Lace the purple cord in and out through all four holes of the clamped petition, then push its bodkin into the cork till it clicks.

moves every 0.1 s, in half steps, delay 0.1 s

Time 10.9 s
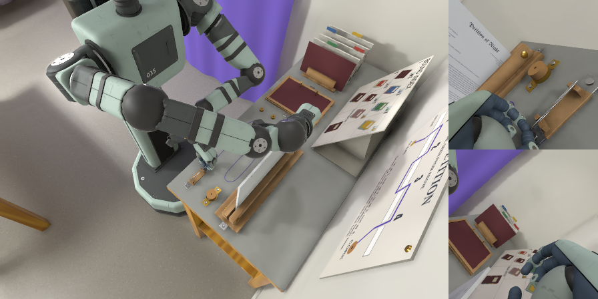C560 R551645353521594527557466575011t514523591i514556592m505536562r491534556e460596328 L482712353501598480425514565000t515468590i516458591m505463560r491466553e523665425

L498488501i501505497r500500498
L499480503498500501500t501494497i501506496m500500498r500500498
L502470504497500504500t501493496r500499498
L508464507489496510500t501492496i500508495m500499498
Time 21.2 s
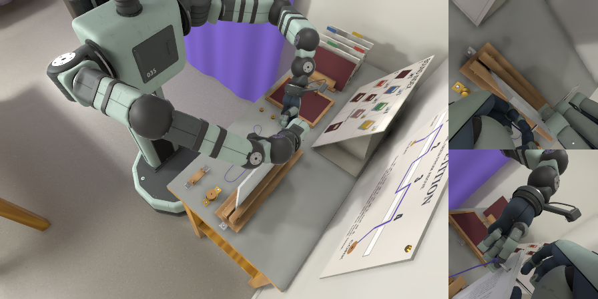C560 R550663355521594527558466574010t514523591i515556592m505537563r491534556e461602328 L544662360450514414477403497000t514468591i516458592m505463553r491463547e544630464

Ri500495500
Ri501494500
R496498502i501494500
Rt500501500i501494500
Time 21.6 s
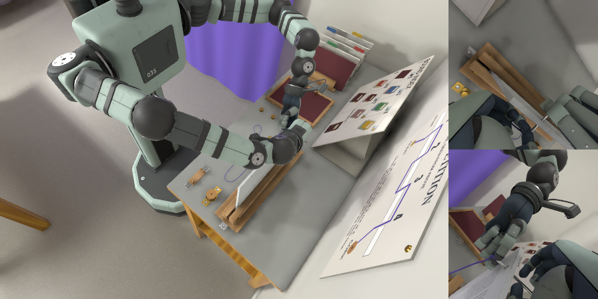C560 R551663355521594527559466573002t514528591i515549592m505537563r491534556e462604328 L544662360450514414477403498000t514468591i516458592m505463553r491463547e544630464

Rt500503499i500494499
Rt500504499i500496499
Rt500504499
Rt500501500i500500499
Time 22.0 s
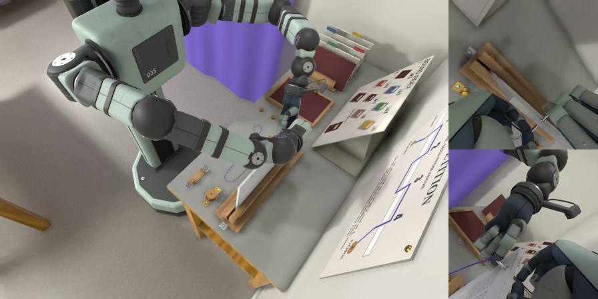C560 R551663355521594526559466573000t514531590i516544592m505537563r491534556e462604328 L544662360450514414477403498000t514468591i516458592m505463553r491463547e544630464

Rt501501499i501497498m500500499r500500499
Rt501503498i501495497m500500497r500500497
hold
Rm500500497r500500498
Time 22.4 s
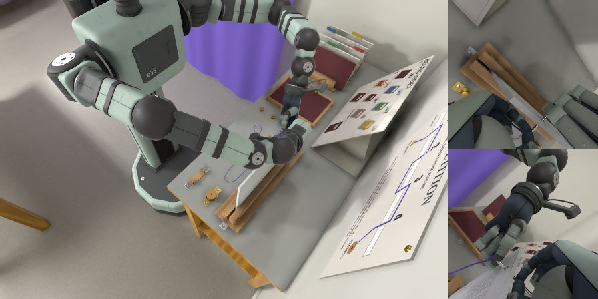C560 R551663355521594526559466573000t515532590i516543591m505537561r491534554e462604328 L544662360450514414477403498000t514468591i516458592m505463553r491463547e544630464

Rm500500497r500500498 Lt503490494i502509494
Rr500500498 Lt501496498i501503498
Ri501496499 Lt500501500i500499500
hold
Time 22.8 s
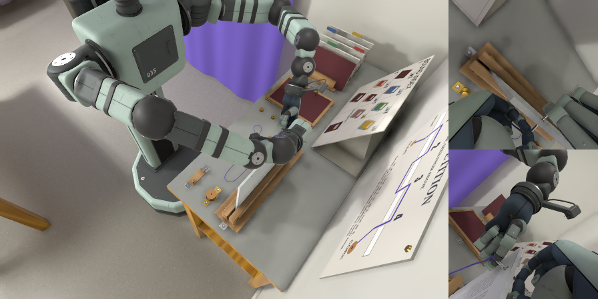C560 R551663355521594526559466573000t515532590i516543591m505537557r491534551e462604328 L544662360450514415477403498000t514468591i516458592m505463553r491463547e544630464

Rm500500501 Lt500501500
Ri500497498r500500501 Lt500501500i499498501
Lt500504500i499497501
Lt500508500i499492500m500500502r500501502
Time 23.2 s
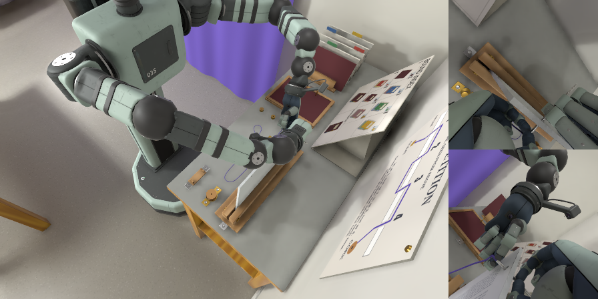C560 R551663355521594526559466573000t515532590i516542592m505537558r491534552e462604328 L544662360450514414477403497000t514470591i516456593m505463553r491463547e544630464

Lt500510500i499489499m500502504r500502505
Rt500505498i501495497r500500499 Lt500507501i499491499m500501506r500502505
Lt500502500m500500505r500501505
Rt500507497i501494496m500500499 Lt500499500m500499505r500501504
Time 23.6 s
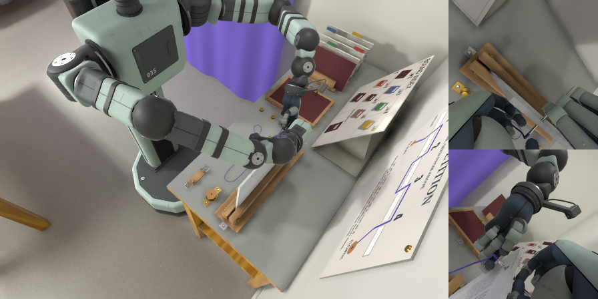C560 R551663355521594527559466573000t515532590i516542592m505537558r491534551e462604328 L544662360450514414477403498012t514479591i514445592m505464559r491466552e544630464

Lt500498499
Rt501508496i501492495m500500498r500501499 L499498503m500500502
R496498497 L500496504t500499500
R504496491t500508495i500491493r500501498 L504486512499500498500
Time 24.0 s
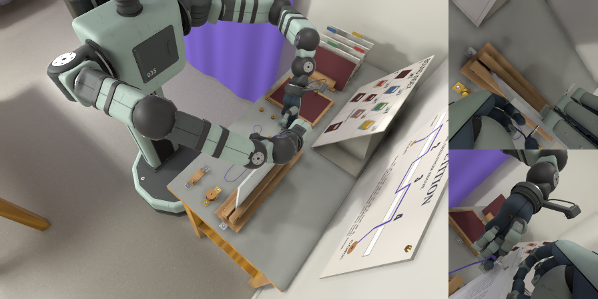C560 R551663355521594526559466573000t515532590i517542592m505537556r491535550e462604328 L544662361450514414477403497011t514477590i514444592m505463562r491466555e544630465

R516494483t501509495i501490493m500501499 L507470514497500495500
R526488477499500498500 L509444509492502489500e498488513
R528478472497500495500t502511494i502489492m500500498r500500499 L507424501485502485500e501486506
R517456480491498487500 L509424491484502483500
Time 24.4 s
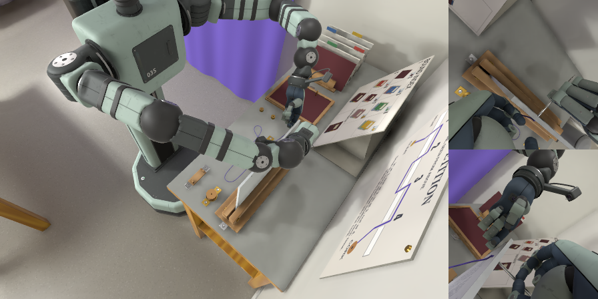C560 R557661350522594526559466574000t515532590i517542592m505537555r491535549e465611331 L547651362450512414470405504011t514477591i514444592m505463562r491466555e544627468

R504436491484498479500 L514436484485500485500
R497424499482498475500t502512493i503488491m500501499r500501499 L524460474485500485500
R496424502482498475500 L529486469488502486500
R497440504487498480500 L521498466492502489500
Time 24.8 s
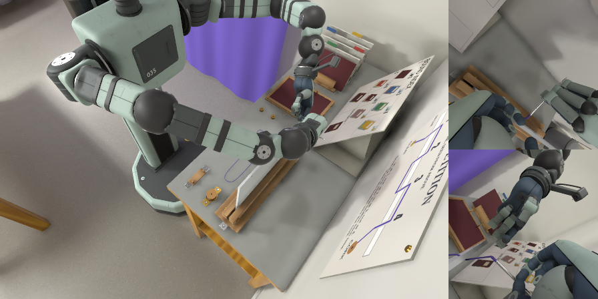C560 R559647348537592515552466579000t514532590i516542592m505538553r491536548e462597331 L552643357451509413460409513011t514477591i514444592m505463562r491466555e545625465

R496462502491500487500 L508500469495500494500
R496482500496500493500 L498502474
L493500483
R496498500
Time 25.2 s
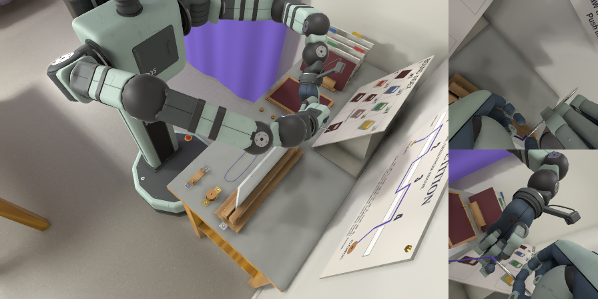C560 R559642348543590511549466580000t514532590i516542592m505538553r491536548e460592331 L553643352451508413458411515011t514477591i514444592m505463562r491466555e546625461

L495498498
hold
hold
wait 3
L496498502497500499500t500497500i500504500
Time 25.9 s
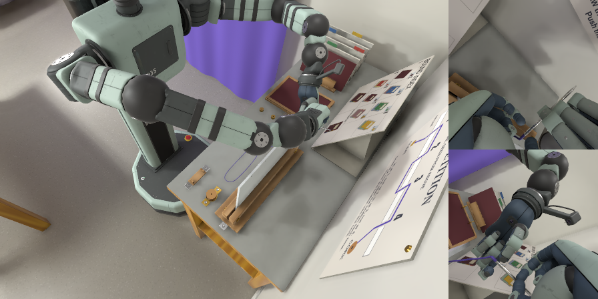C560 R559642348543590511550466580000t514532590i516542592m505538553r491536548e460592331 L552643352451508413458411515011t514477591i514444592m505463562r491466555e546625461

L495498503497502499500t500496500i500505500
Lt500496500i500505500
Li501505500
Lt500498500i500505500
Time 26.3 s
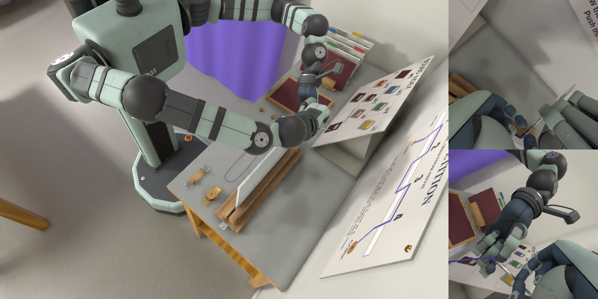C560 R559642348543590511550466580000t514532590i516542592m505538553r491536548e460592331 L552643352450507414458411517004t514473591i515450592m505463562r491466555e546626461

Lt500498500i500505500
Lt500498500i501505500
Lt500497500i501505499
Lt500496500
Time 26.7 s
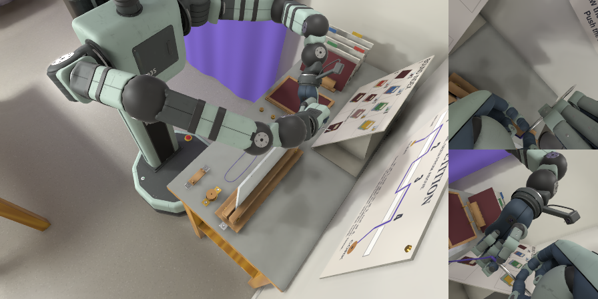C560 R559642348543590511550466580000t514532590i516542592m505538553r491536548e460592331 L552643352450507413458411517000t514470591i516456592m505464562r491466555e546626461

Lt500495499
Lt500499499i500502499
Lt501497497i501504497m500500498r500500498
Li501505497m500500497
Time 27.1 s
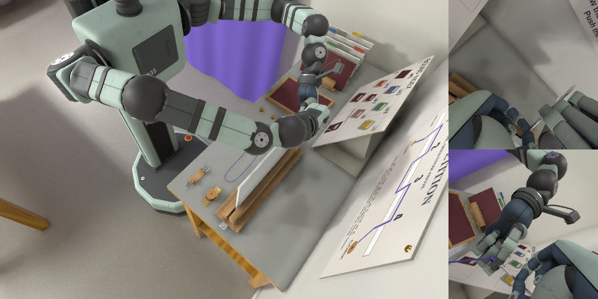C560 R559642348543590511550466580000t514532590i516542592m505538553r491536548e460592331 L552643352450507413458411517000t514469590i516457592m505463561r491466555e546626461

Lt501495497i501505497r500500497
Lt501495498i501506497m500500497
Lt501491496i501509495r500500498
Lt501488494i501511493m500500497r500500498
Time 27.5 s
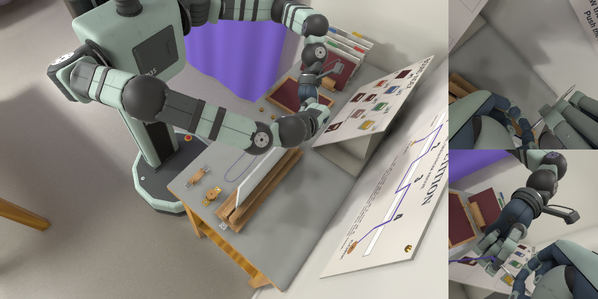C560 R559641348543590511550466580000t514532590i516542592m505538553r491536548e460592331 L552643352450507414458411517000t515468590i518458591m505463558r491466552e546626461

Lt501491496i500509494r500500498
Lm500500497r500499498
Lt501494497i501506496m500499498
Lt501497499i501504498m500499500
Lm500500502r500500501
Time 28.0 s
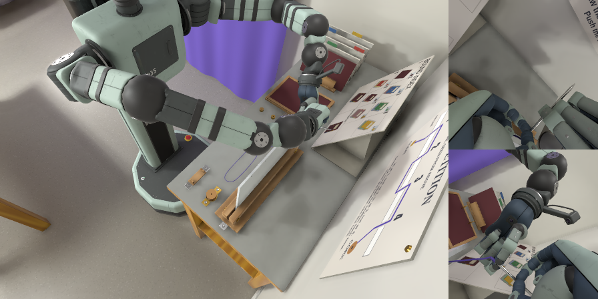C560 R559642348543590511550466580000t514532590i516542592m505538553r491536548e460592331 L552643352450507413458411517000t514468590i516458591m505463554r491465549e546626461

hold
Lm500501502r500500502
Lt501496498m500500502
Rt502509495i502490494m500500499
Rt501503498i501497498m500500499 Lr500500501
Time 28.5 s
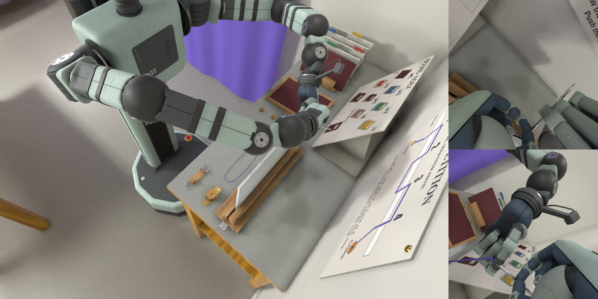C560 R559641348543590511549466580000t514532590i516542592m505538553r491536548e460592331 L552643352450507413458411517000t515468590i517458592m505463558r491465551e546626461

Rt500499500i500501500m500500501
Rm500500501
Rt500499500
Rt500498500i500501500
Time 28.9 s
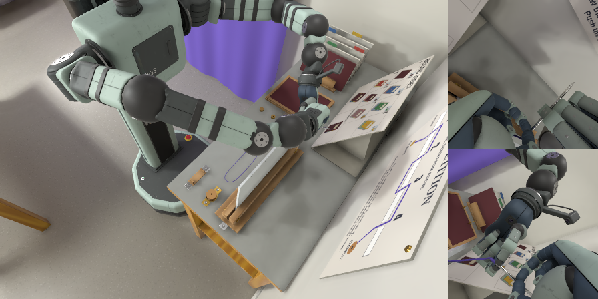C560 R559641348543590511550466580000t514531590i516543592m505538554r491536548e460592331 L552643352450507414458411517000t515468590i517458592m505463558r491465552e546626461

Rt500496500i499503500
Rt500493500i499509500m500499502r500499502
Rt500491500i499511500m500498504r500498505
Rt500494500i499509500m500499503r500498506
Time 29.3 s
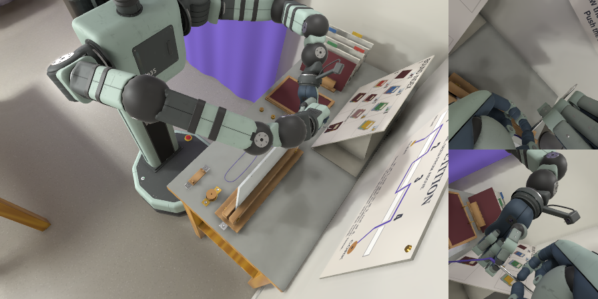C560 R559642348543590511550466580005t514526590i515549592m506537555r491536549e460592331 L552643352450507414458411517000t515468590i517458592m505463558r491465552e546626461

Rt500498500m500500505
Rt500501500m500500505r500500503
Rr500500502
hold
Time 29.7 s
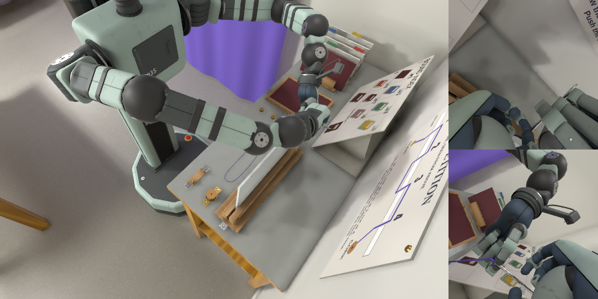C560 R559642348543590511550466580011t514523590i514556592m506536561r491534554e460592331 L552643352450507413458411517000t515468590i517458592m505463558r491465552e546626461

R496496500m500500501
R491490500
R486484496500502500500
R478480489506506503500
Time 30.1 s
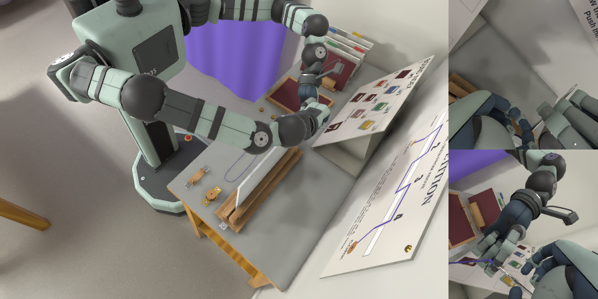C560 R558640348543590511550466580010t514523590i514556592m505536562r491534555e459591331 L552643352450507413458411517000t515468590i517458592m505463558r491465552e546626461

R471482484516512510500 L496496500
R464488474526520516500 L497490499499500498500
R455496467534528521500 L498480496497502495500
R453502466540532524500 L501460493493506488500
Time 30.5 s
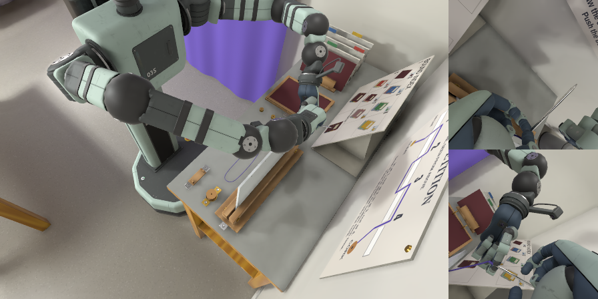C560 R551638343535591522565460565010t514523590i514556592m505536562r491534555e452587324 L552641352450507414457412518000t515468590i517458592m505463558r491465552e546625461

R454504472543534527500 L503438489488510481500
R459508483543536530500 L504414486484514474500e503476480
R467510493541536530500e466504470 L506396486481518469500
R474510502540536533500 L507386483480518466500
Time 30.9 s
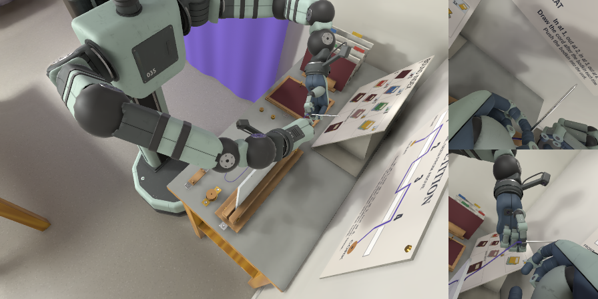C560 R543639340525587542586460531010t514523590i514556592m505536562r491534555e443586317 L554624349443507418444423532000t515468590i517458592m505463558r491465552e546619458

R477510508540536533500 L507386483478516466500
R481508510538538534500 L505384484477516465500
R481508512537538532500 L506386486477516465500
R481510515537538532500 L505384484477514465500
